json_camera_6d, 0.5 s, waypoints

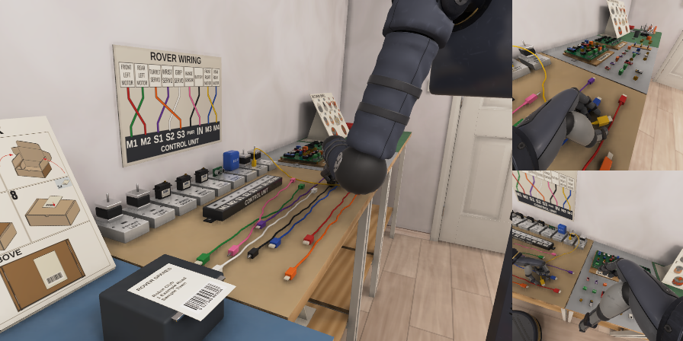R 491 -264 1219, -21 98 -4, -84 -16 53, 96, tips 15 -12 123, 21 106 124, 4 106 125, -13 107 122, -28 104 102. L 303 40 1127, 57 71 42, 36 24 -90, 15, tips 16 -25 124, 15 -69 126, 6 -43 74, -10 -41 66, -21 -39 59. Base. Camera 335, 2 -97 -25
{"right": {"position": [0.491, -0.264, 1.219], "rotation": [-0.508, -0.138, -0.850, -0.836, -0.157, 0.526], "gripper": 0.096, "thumb": [0.015, -0.012, 0.123], "index": [0.021, 0.106, 0.124], "middle": [0.004, 0.106, 0.125], "ring": [-0.013, 0.107, 0.122], "little": [-0.028, 0.104, 0.102]}, "left": {"position": [0.303, 0.040, 1.127], "rotation": [0.738, -0.665, 0.116, 0.362, 0.245, -0.900], "gripper": 0.015, "thumb": [0.016, -0.025, 0.124], "index": [0.015, -0.069, 0.126], "middle": [0.006, -0.043, 0.074], "ring": [-0.010, -0.041, 0.066], "little": [-0.021, -0.039, 0.059]}, "base": [0.000, 0.000, 0.000]}

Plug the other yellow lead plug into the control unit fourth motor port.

{"right": {"position": [0.491, -0.264, 1.220], "rotation": [-0.508, -0.138, -0.850, -0.836, -0.157, 0.526], "gripper": 0.096, "thumb": [0.015, -0.012, 0.123], "index": [0.021, 0.106, 0.124], "middle": [0.004, 0.106, 0.125], "ring": [-0.013, 0.107, 0.122], "little": [-0.028, 0.104, 0.102]}, "left": {"position": [0.303, 0.041, 1.127], "rotation": [0.739, -0.663, 0.117, 0.362, 0.245, -0.900], "gripper": 0.006, "thumb": [0.015, -0.031, 0.124], "index": [0.015, -0.060, 0.126], "middle": [0.006, -0.043, 0.074], "ring": [-0.010, -0.041, 0.066], "little": [-0.021, -0.039, 0.059]}, "base": [0.000, 0.000, 0.000]}
